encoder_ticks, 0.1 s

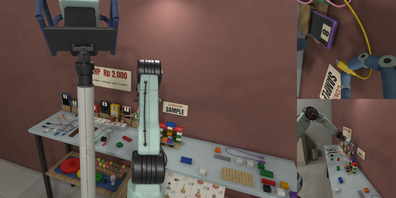R joints -12 25 98 -90 19 115, 677 66 227, 76 -16 -63, 57 -30 77, 53, tips 0 -79 138, 12 4 129, -12 5 129. Torso joints 282. Base. Camera -644 -75 829, 91 12 -39, 14 -99 4
1910,2337,3165,1023,2270,3353,53,0,-79,138,12,4,129,-12,5,129,282,0,0,2048

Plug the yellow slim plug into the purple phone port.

1923,2361,3167,777,2232,3585,38,0,-79,138,2,2,123,-3,3,123,282,0,0,2048
